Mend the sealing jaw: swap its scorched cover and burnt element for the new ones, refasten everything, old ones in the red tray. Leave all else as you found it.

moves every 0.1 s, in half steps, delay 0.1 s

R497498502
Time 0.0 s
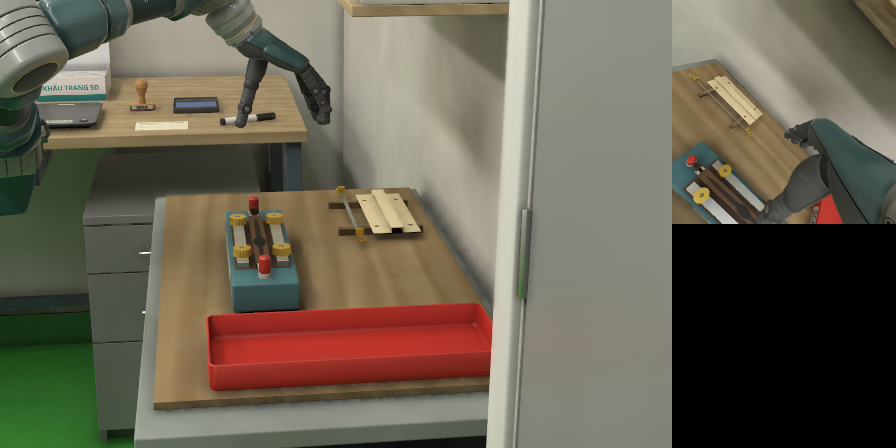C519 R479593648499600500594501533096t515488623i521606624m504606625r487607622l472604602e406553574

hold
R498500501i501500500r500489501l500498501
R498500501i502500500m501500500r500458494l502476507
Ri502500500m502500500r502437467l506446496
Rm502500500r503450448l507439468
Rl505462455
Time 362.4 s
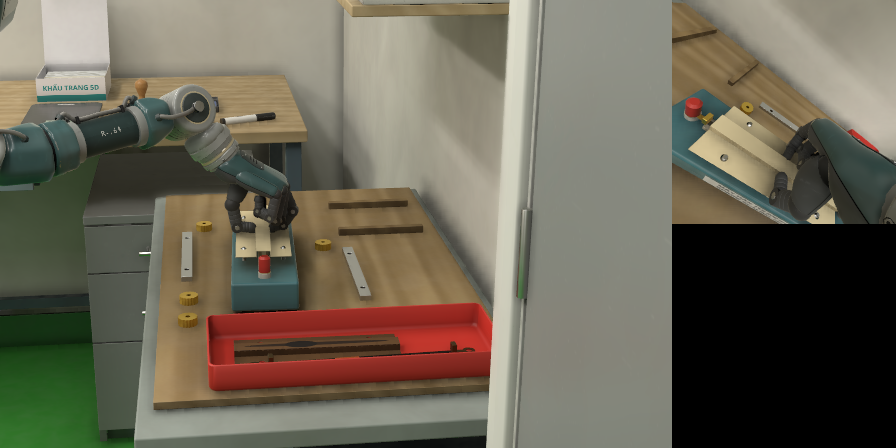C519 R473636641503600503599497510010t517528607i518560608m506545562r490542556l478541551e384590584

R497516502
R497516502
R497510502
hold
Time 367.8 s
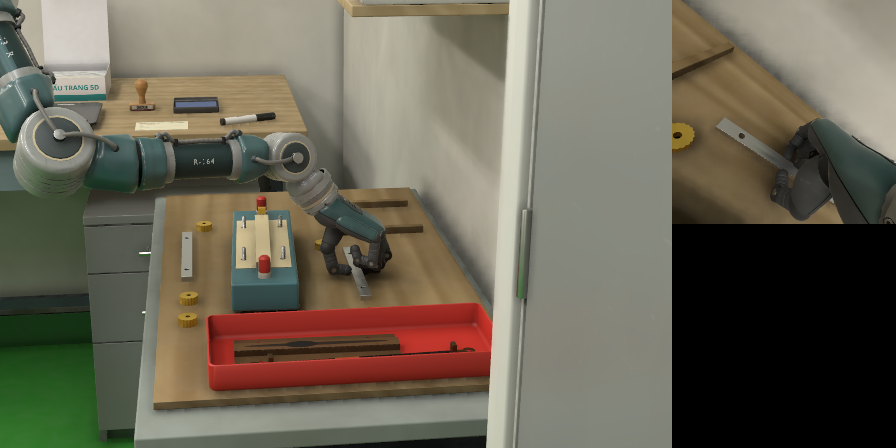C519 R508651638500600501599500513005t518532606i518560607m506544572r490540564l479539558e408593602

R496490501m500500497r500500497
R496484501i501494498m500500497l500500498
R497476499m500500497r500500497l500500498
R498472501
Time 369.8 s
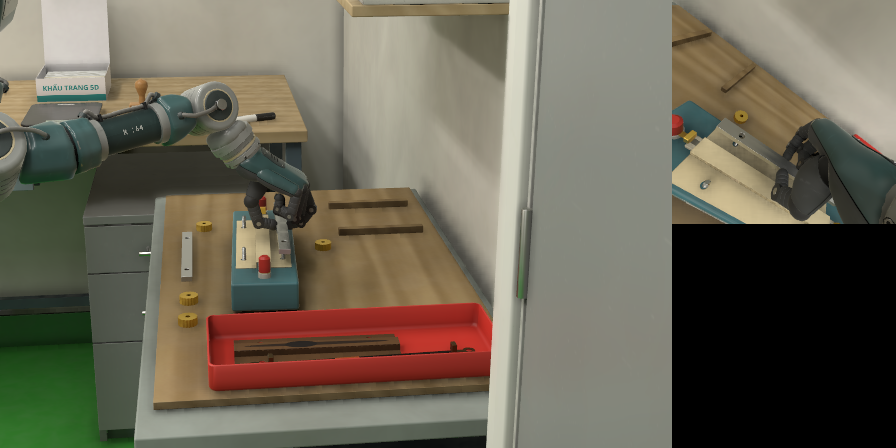C519 R480634642500600504599500511005t518533606i518560608m507545563r490542556l478542551e390590587

hold
R498496501497502499500
R498494501493502500500
hold
hold
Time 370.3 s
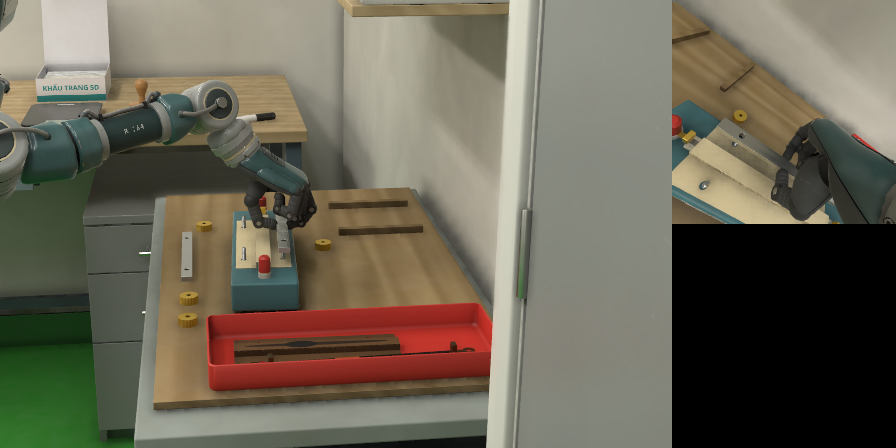C519 R480634642499600502599500510005t518533606i518560608m507545563r490542556l478542551e390590587

hold
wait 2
R497500502
hold
hold
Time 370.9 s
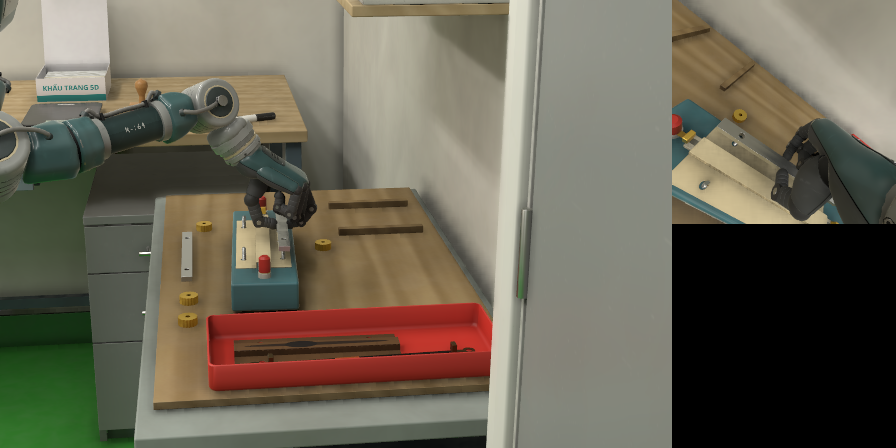C519 R480634642499600501599501510005t518533606i518560608m507545563r490542556l478542551e391590587

R498498504
hold
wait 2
R498500501
R498504501
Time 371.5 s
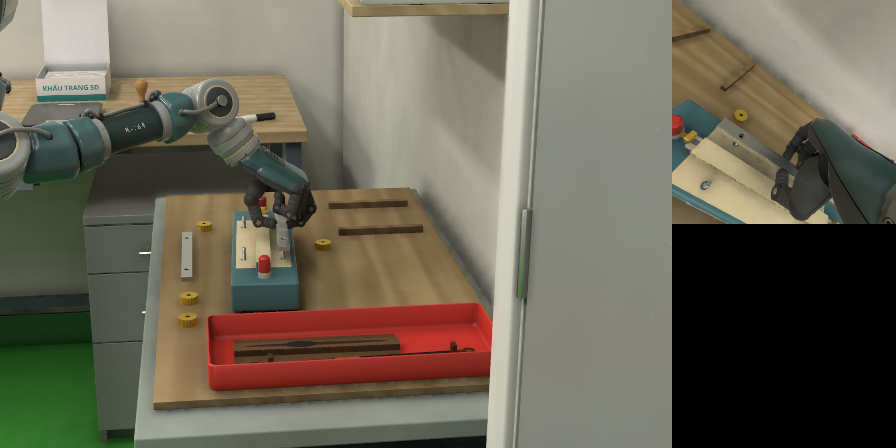C519 R480634642499600501599501510005t518533606i518560608m507545563r490542556l478542551e391591587

R497510502
R497512502
R497514502
R499514503
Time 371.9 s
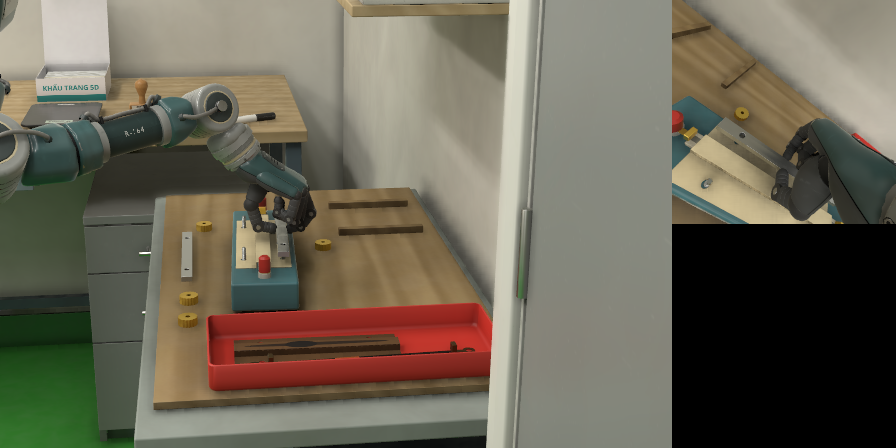C519 R480636642499600501600501510005t517533606i518560608m507545563r490542556l478542551e390591588

R499512503t499504498i501493496r500501500
hold
R497506502
hold
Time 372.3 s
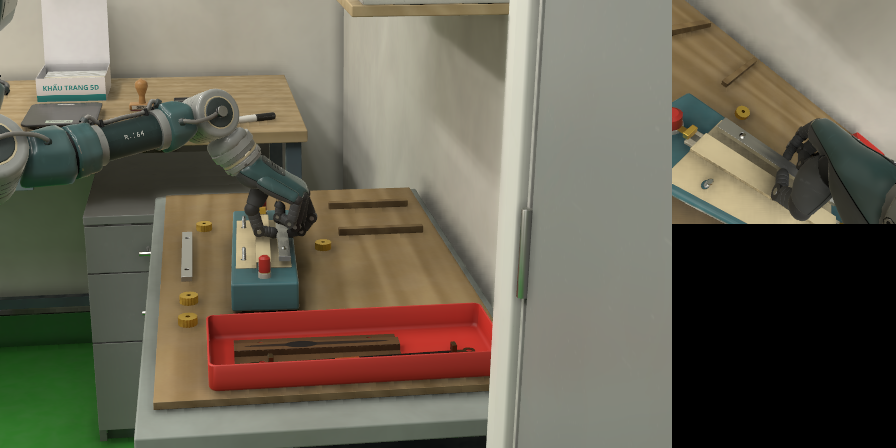C519 R480638642500600502600500510005t517533606i518560608m507545563r490543556l478542551e390592588

hold
Rt500502499i501496498
Rt500500501i500499500
Rt500499500i500501500
Rt500498500i500502500
Rt500497501i500502500
Rt500496501i500502500
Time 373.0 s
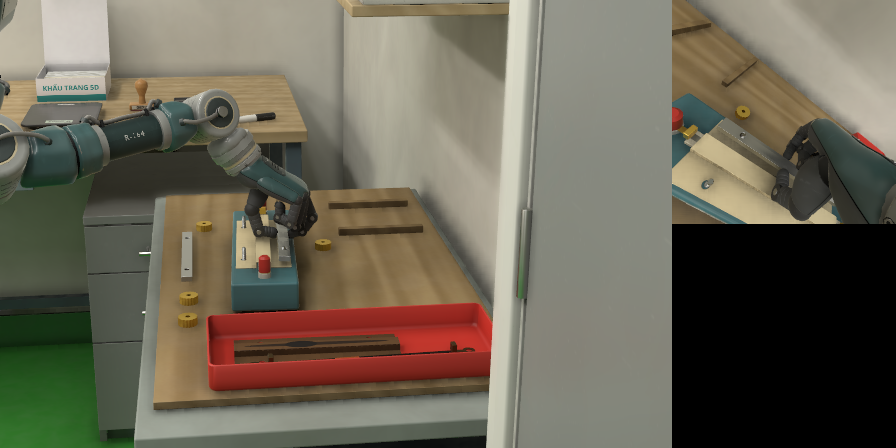C519 R480638642499600502600500510006t517532605i518561608m507545563r490543556l478542551e390592588

hold
Rt500496502
hold
Rt501496502
Rt501495502
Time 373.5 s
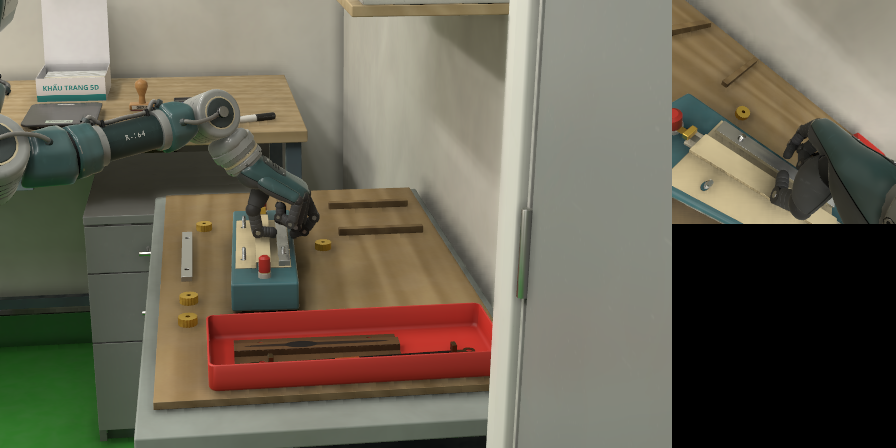C519 R480638642499600502599500510009t517530605i518563608m507545563r490543556l478542551e390592588

hold
Rt501495503
R492494503500496500500
R488478503500488500500
R480472506499466498500t500493502i499504500m500499504r500498503l500499503
R472480511499436498500t499499500m500499507r500499503
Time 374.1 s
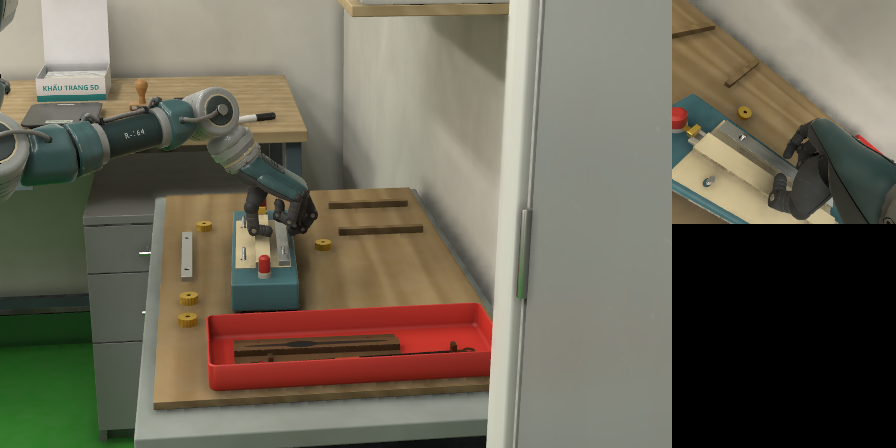C519 R479636643499600502599501514013t518526607i518563608m507545563r490543556l478542551e390590587

R464490514500416500500t499502499m500498507r500498507l501498506
R461492514502408499500m500500506l501500503
R459492515502408499500m500500504r500500504l500501503
R460492516502408499500m500501503r500500502l500500502
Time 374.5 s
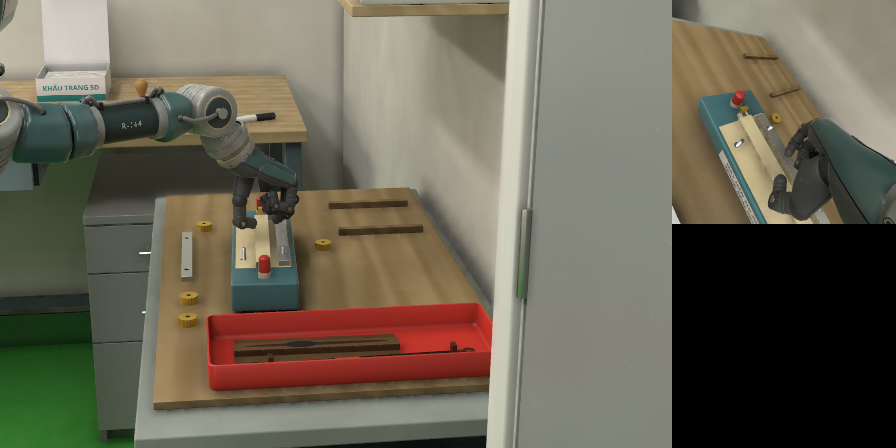C519 R472633645499600501577500563015t517526607i517567608m507543571r490541563l478540556e392578576

R460494516502406499500r500500502
R460496516500406500500
R459500517500406500500l501500501
R459506517501406502500r500499501l501500501
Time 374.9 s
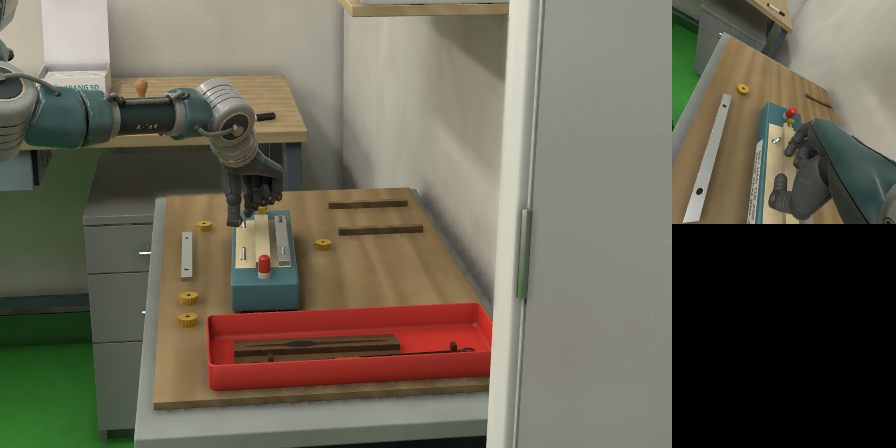C519 R464633647500600500521500598014t517526607i517567608m507544574r490541565l478540558e398573575

R459512517501406502500
R459514517500406500500l500499501
R459516517500406500500
R460516516498406501500
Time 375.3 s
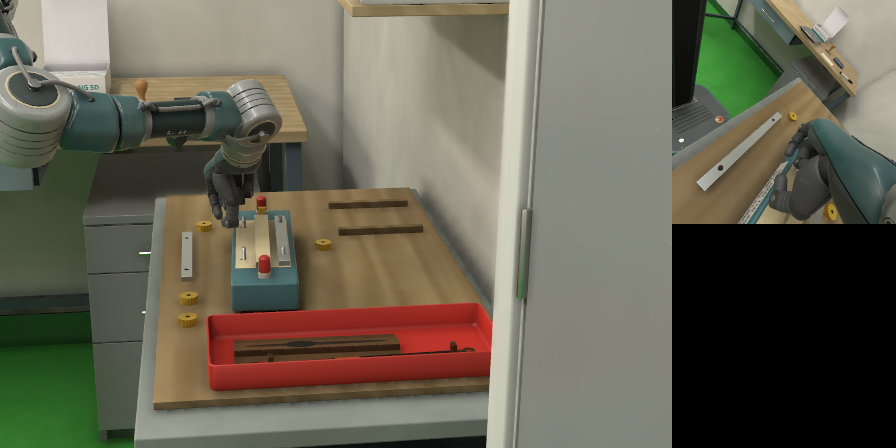C519 R456635651500600501455499589014t517526607i517567608m507544574r490540566l479540559e406576582

R460518516498408501500
R460518516498408501500
R459522515500408500500
R460524516499412498500e535502539
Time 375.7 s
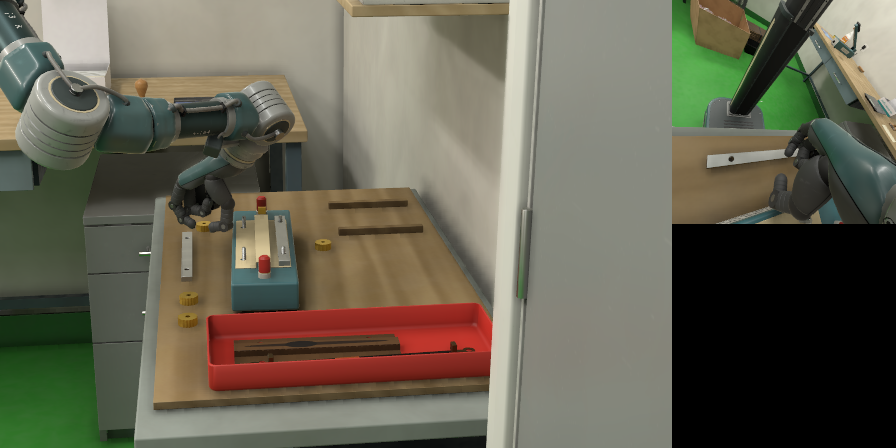C519 R448639654499600501409499541014t517526607i517567608m507544574r490540566l478539560e415579592

R468528514497428499500e534492530
R481530508498454501500e524496522
R489526505500478500500
R494512502500492500500
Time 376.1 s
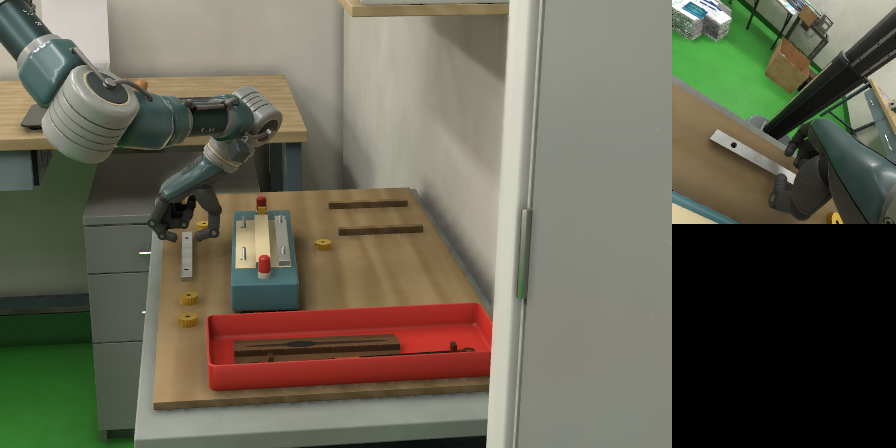C519 R442645656500600500400500490014t517526607i517567608m507544574r490540566l478539560e422579599

hold
hold
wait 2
R499510503
R501520502
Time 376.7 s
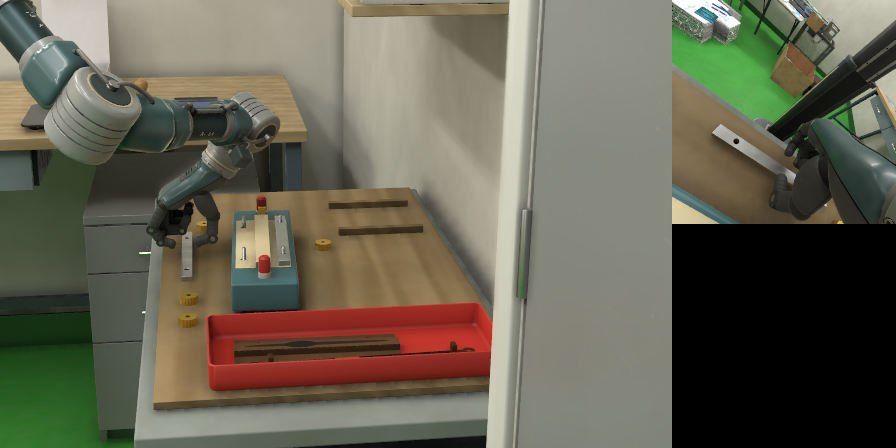C519 R441646656499600500401499487014t517526607i517567608m507544574r490540566l478539560e422580599

R501524502
R499520503
R497512502
hold
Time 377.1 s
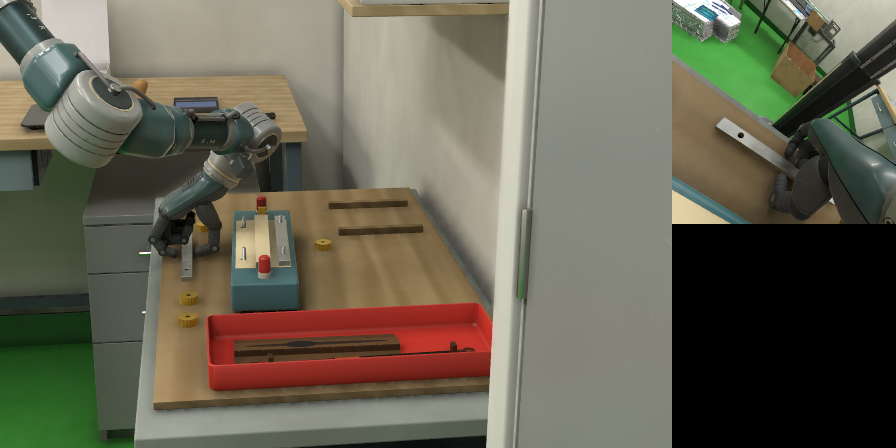C519 R442651656499600500401499487014t517526607i517567608m507544574r490540566l478539560e422581601

R498504501t500503500i500498501
Rt501505500i501496501
hold
Ri500496501
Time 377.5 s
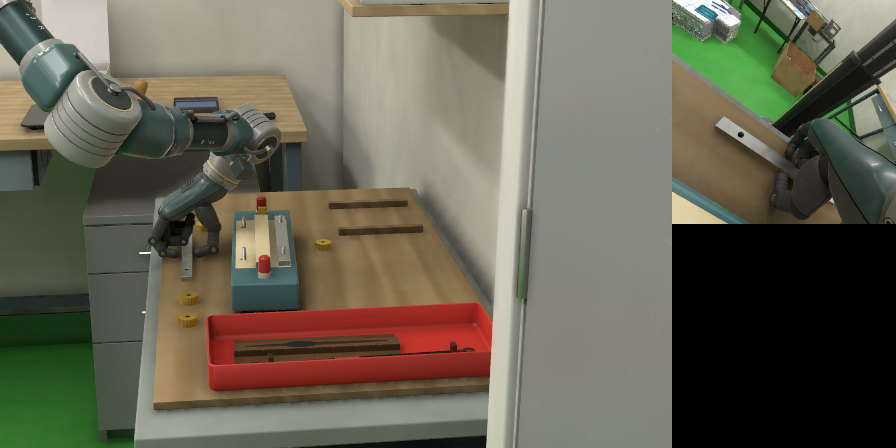C519 R441651656499600500401499487011t517528606i518565607m507544574r490540566l478539560e422581601

Rt500502500i500496500
Ri500496500
Rt500502500i500496501
Rt500503500i500501501
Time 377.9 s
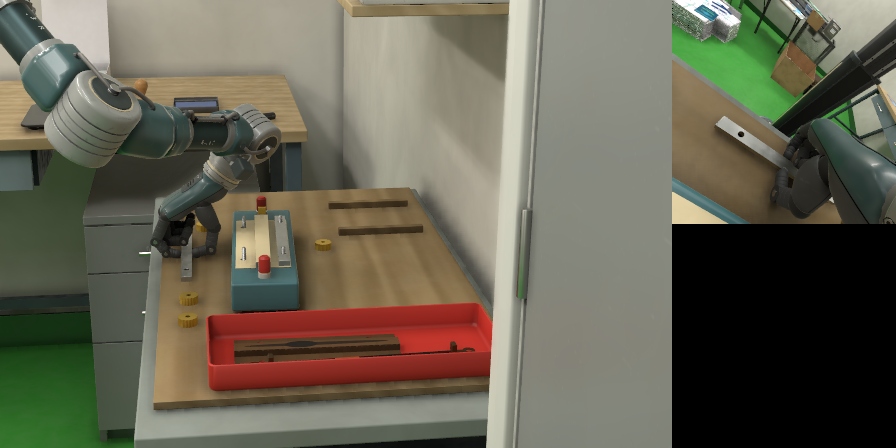C519 R441651656499600500401499487006t517532606i518561607m507544574r490540566l478539560e422581601

Rt500500499i500499500
Rt501503498i501497498m500500498r500500498l501501498
R498502501t501503498i501495498m500500497r500500497
R498496501m500500497r500500497l501500497
R498490501t500504499m500500497r500500497l501500497
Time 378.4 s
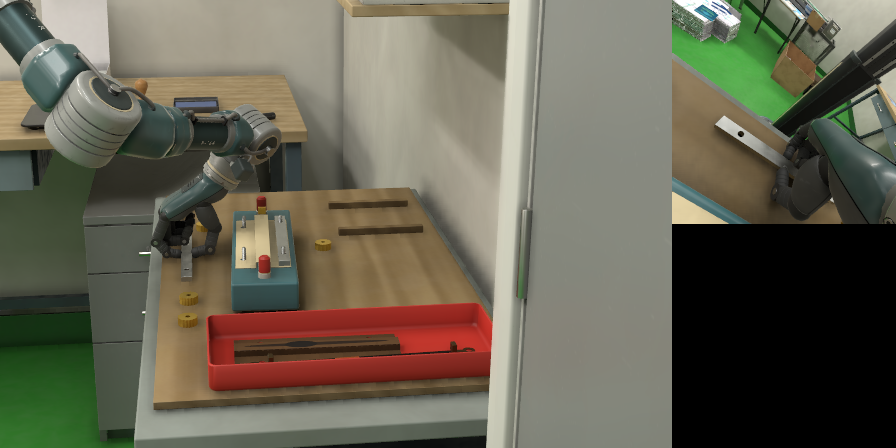C519 R441651656499600500401499487005t518533605i518560607m507544571r490540564l479540558e422582601

R498482501i501495499m500500497r500500497
R498478501t500505498m500500497r500500497l500500498
R498474501m500500497r500500497l500500498
R498472501i500494497m500500497l500500498e508482490
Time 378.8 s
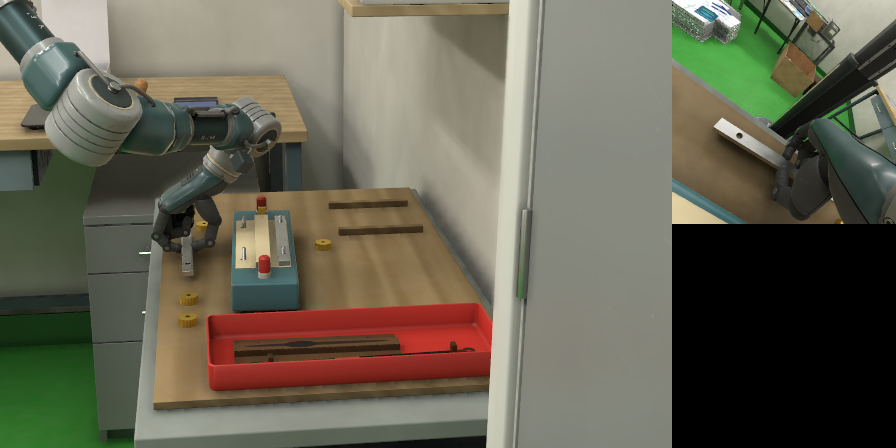C519 R442648656499600500401499487004t518533606i519560608m507544568r490540561l479540555e422581600

R498480501m500500497r500501497l500501498e509482492
hold
Rm500501498l500501498
hold
R502496499i501494497m500501498r500501499l500501499
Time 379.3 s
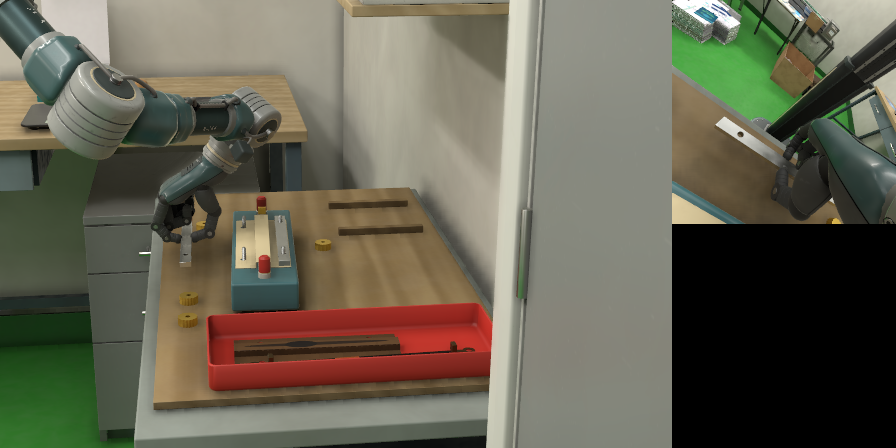C519 R442645656499600500401500487005t518533606i518560608m507544564r490540557l478541552e423578599

R515486490500502500500
R535474480e521466491
R556460466498502501500r499502499e528450489
R573448455497502499500e534440490
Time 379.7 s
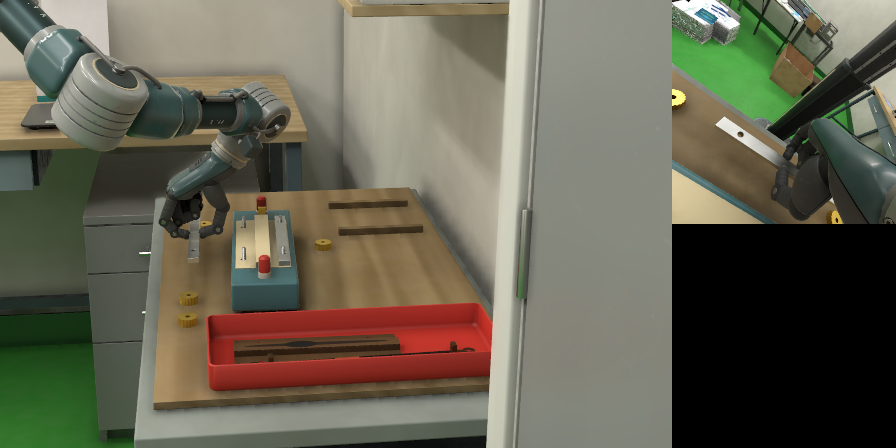C519 R447641653499600500401499488005t518533606i518560608m507545562r490541557l478542551e425575598

R576450452e532444494
R571462456499502498500e531448499
R551488469e522468507
R530508483497502499500
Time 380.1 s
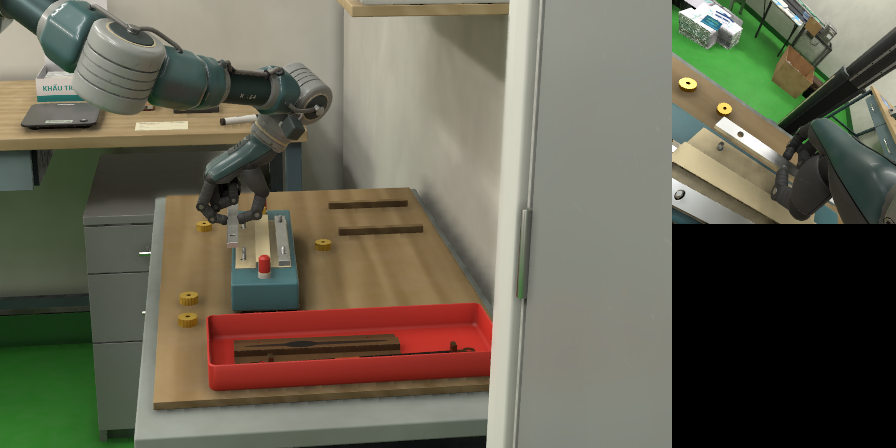C519 R463632643500600499401500490005t518533606i518560608m507545562r490543556l478542551e431563597

R510512493
hold
R497500502
hold
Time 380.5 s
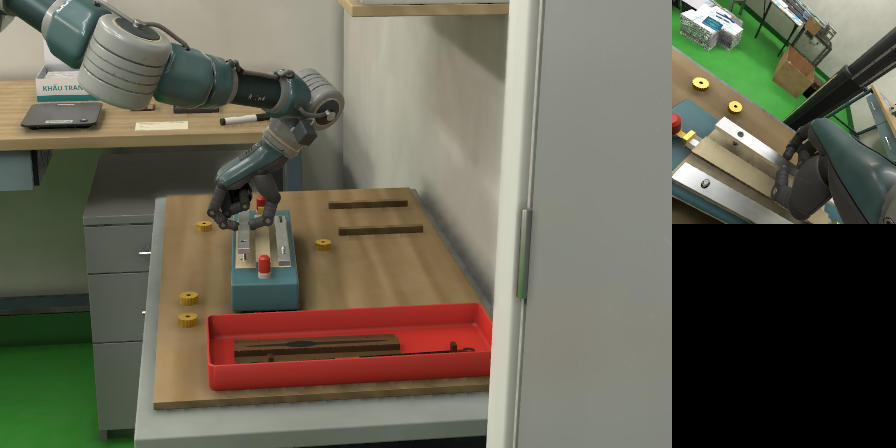C519 R465634641499600498400499490005t518533606i518560608m507545562r490543556l478542551e433562598

hold
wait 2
R499498503497500499500
R499504503
R498508501
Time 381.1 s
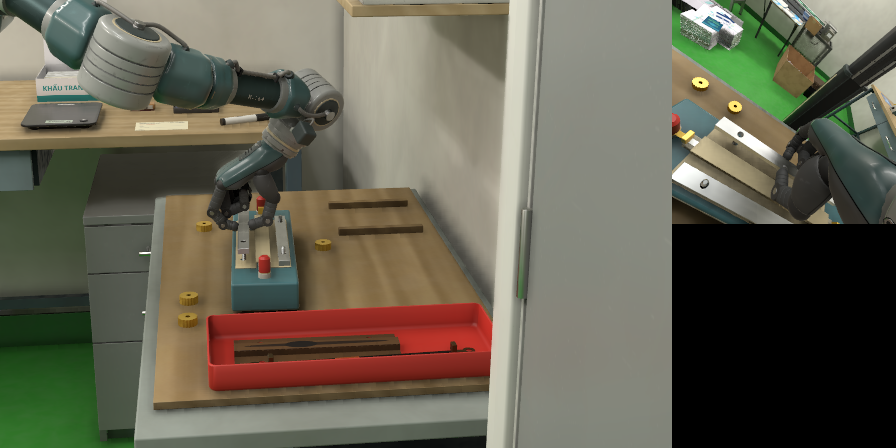C519 R465634641499600497400499490005t518533606i518560608m507545562r490543556l478542551e433562599

R498512501
R498512501
R497512502
R497512502
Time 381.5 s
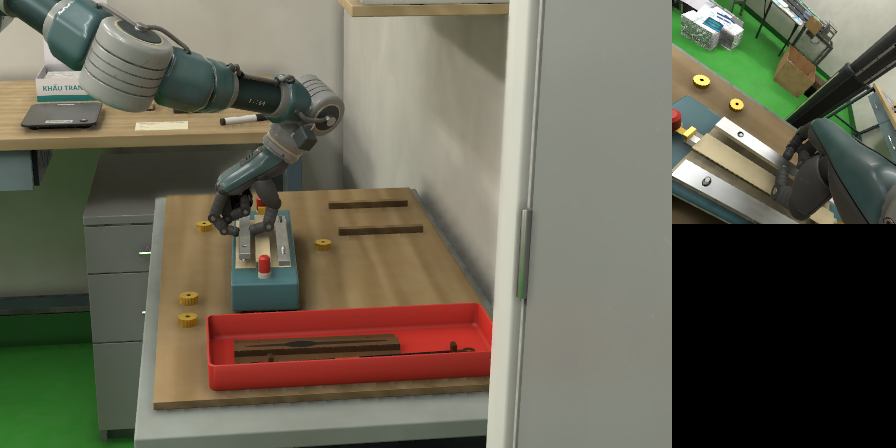C519 R465637641500600497400499490005t518533606i518560608m507545562r490543556l478542551e433563600

hold
hold
Rt500503499i501495497
Rt500501500i500498499
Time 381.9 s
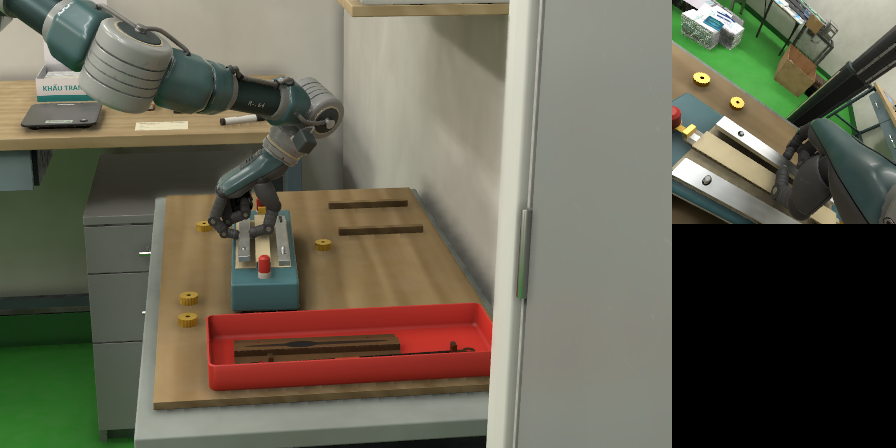C519 R465638642500600497400500490005t518533605i518560608m507545562r490543556l478542551e433564600

Rt500499500i500501500
Rt500498500i500501500
Rt500497501i500502500
Rt500496501i500502500
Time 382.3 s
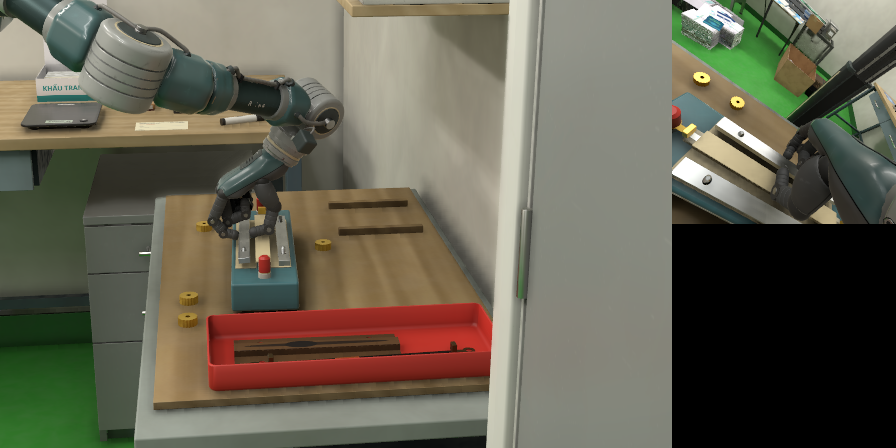C519 R466638642500600497400500490006t518533604i518562608m507545562r490543556l478542551e433564600

hold
Rt500496502
hold
Rt500496503
Rt500495503
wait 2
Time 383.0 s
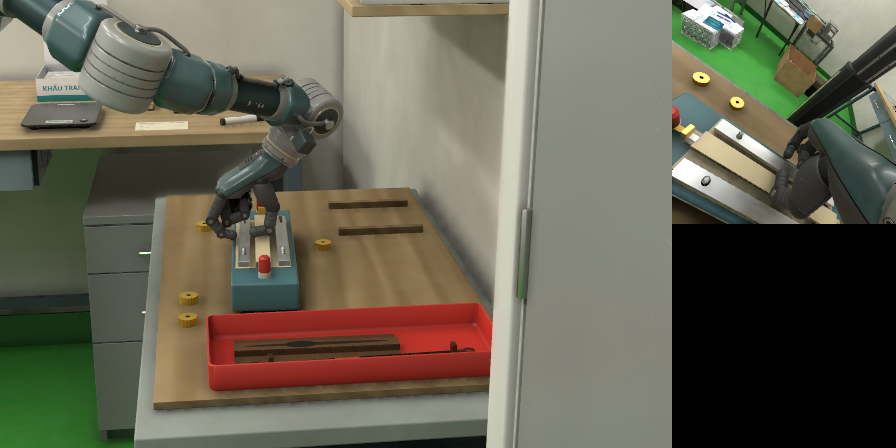C519 R465638642500600497400500490009t518531604i518564608m507545562r490543556l478542551e433564600

R500488500
R500472500t500495503
R498462501t500499501i500501500m500499502r500499502l500499501
R495462503t500502500m500499507r500500504l501498503
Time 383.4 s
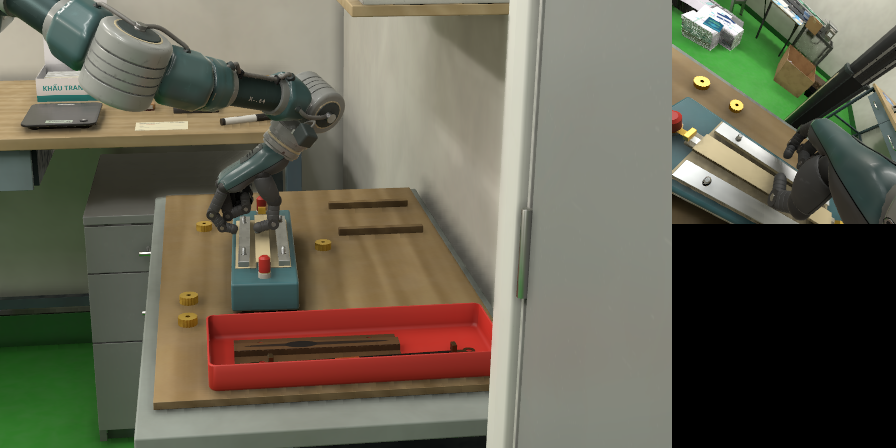C519 R466635641500600497400499490013t518526607i518564608m507545562r490543556l478542551e433563599

R497476502m500498507r500499503l501497504
Rm500499507r500498506l501499505
Rm500500505
Rm500501504r500499505l500500503
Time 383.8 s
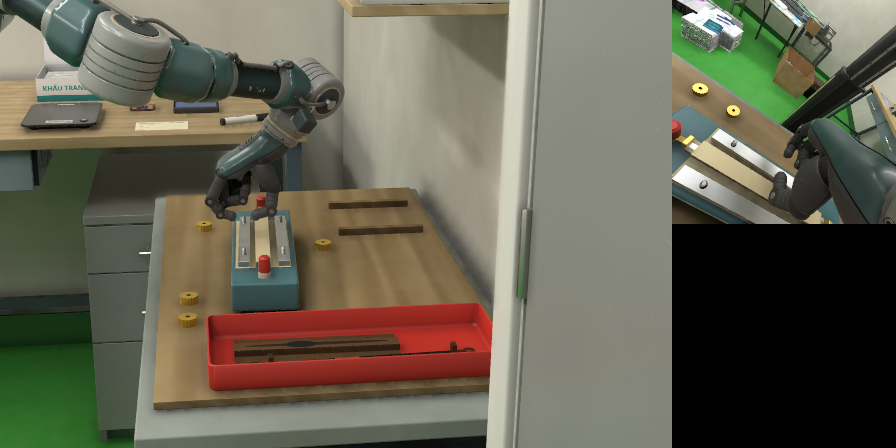C519 R465631642500600497400499490011t518528607i518565608m507543571r490541562l479539556e433561598

Rr500500501
Rt500498504i499504506m499500505
Rt500487513i500517515m498504522
Rt500473517i502531516m498526543r500500501
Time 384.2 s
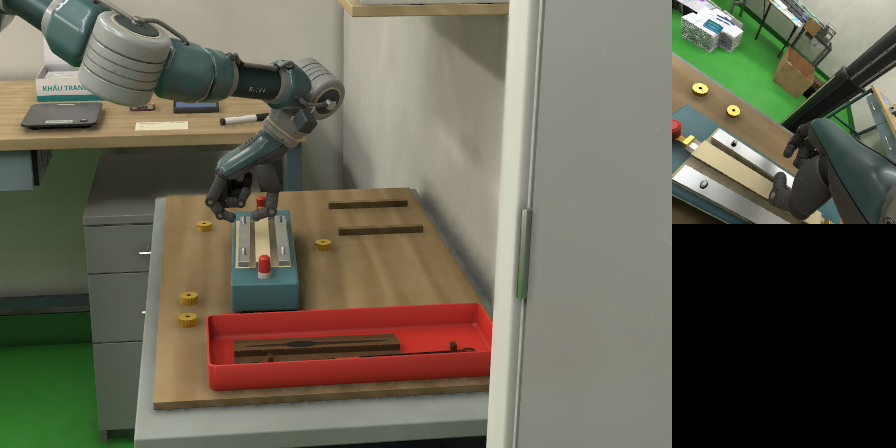C519 R465631642500600497400499490013t518527609i517568612m506543577r490540564l478539558e433561598

Rt498465512i503531509m500552545l501500501
Rt499472503i503521501m501555527r500500502
Rt497486498i505510498m501538507
Rt498495498i504504499m501517499
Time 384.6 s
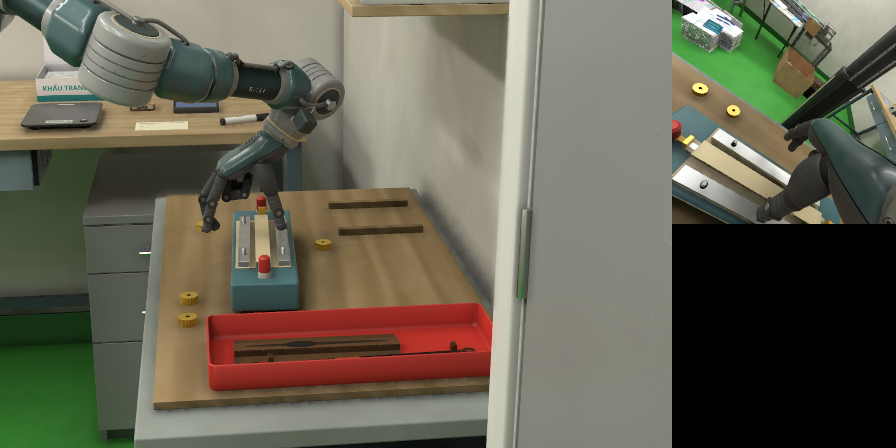C519 R465631642500600497400499490094t517491624i520603625m506596626r490540566l479539559e433561598

hold
Rt500499500m500502500
hold
R497492499
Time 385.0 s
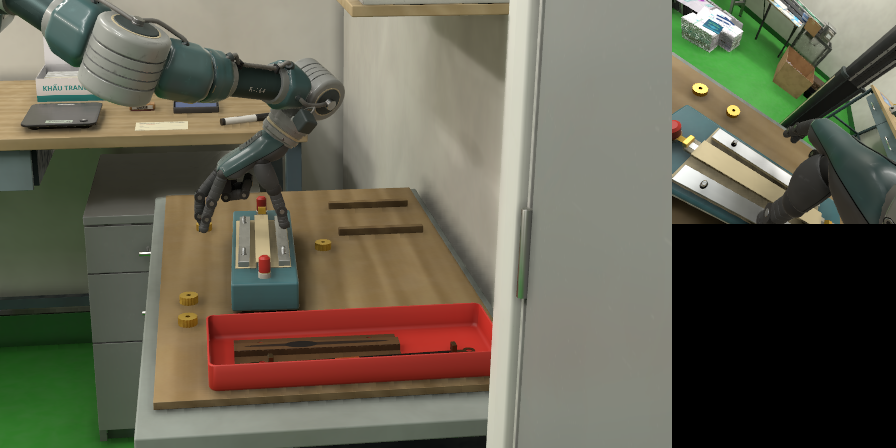C519 R465631642500600497400499490096t515488623i524606624m506606625r490540566l479539559e433561598

R497482499t500505501i500497501m500498500e506480494
R495480492502510499500t500512501i500489501m500493500
R491484479502522499500t500515501i500485501m500488500
R487490466500532500500t500513500i500487500m500487500
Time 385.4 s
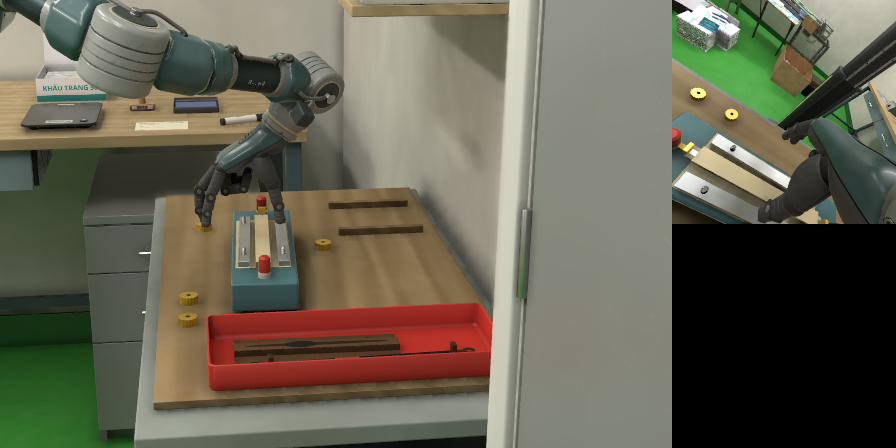C519 R465628640500600498400500495089t515496624i524598625m506602625r490540566l479539559e433558596

R484492458500540500500t500513500i500489500m500488500
R481494453502546499500t500513500i500488500m500488500
R483494449502550499500t500514500i500488500m500488500
R481494445502550499500t500512500i500488500m500488500
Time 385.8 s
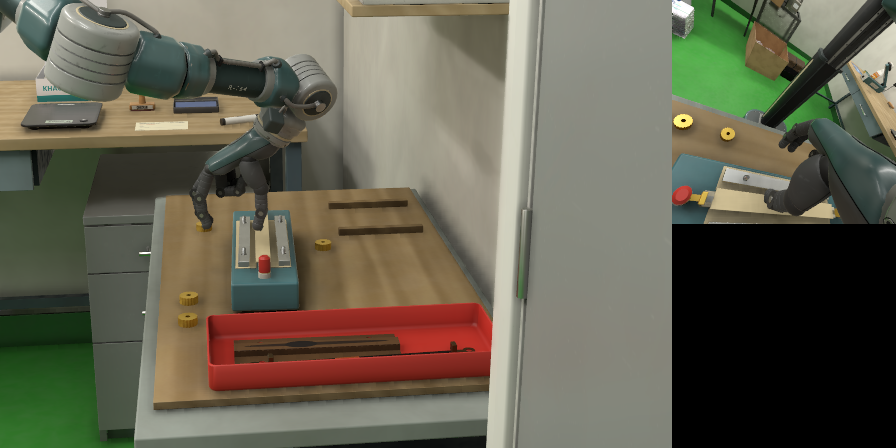C519 R462626631500600498403500525056t515513624i524582625m506585625r490540566l479539559e426557586

R482492447502552499500t500503500i500495500m500488500
R481496445500552500500t500502500i500495500m500495500
R481504445500552500500t500502500m500496500
R481512445501552497500m500500499r500500499e447476459
